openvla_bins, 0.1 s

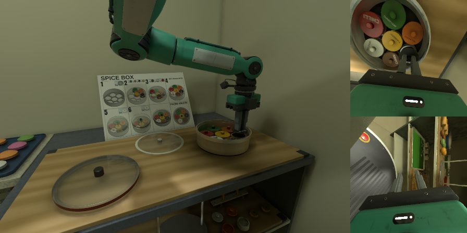R 185 555 251, -68 39 62, -37 -91 16, 34. L 240 38 600, 1 95 31, 93 -13 34, 13. Base. Camera 1127, -2 -95 -31

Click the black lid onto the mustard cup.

128 128 128 128 128 128 80 128 133 129 128 128 128 0 128 128 128
